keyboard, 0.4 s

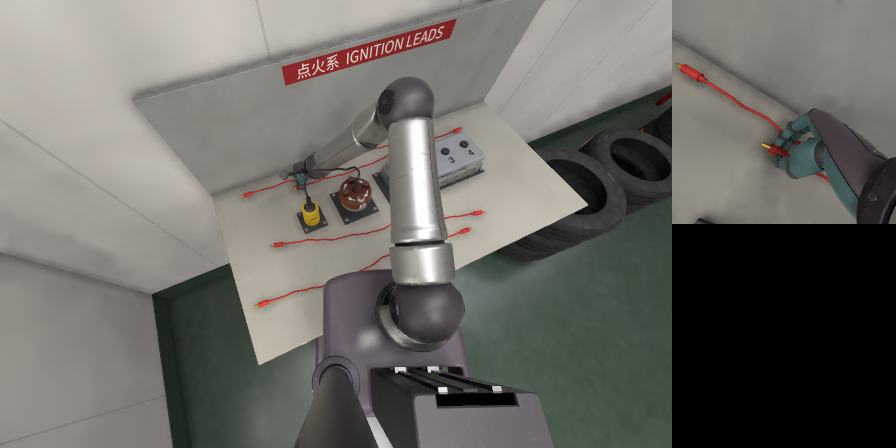R -135 820 556, -12 98 -13, -42 7 90, 10, tips 15 34 125, 24 58 126, 6 59 125, -10 40 61, -21 40 55. Base. Camera 837, 0 90 43, 100 0 0

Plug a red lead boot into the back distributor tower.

> r16 x10 ring 0 1 -3 little -1 0 -2
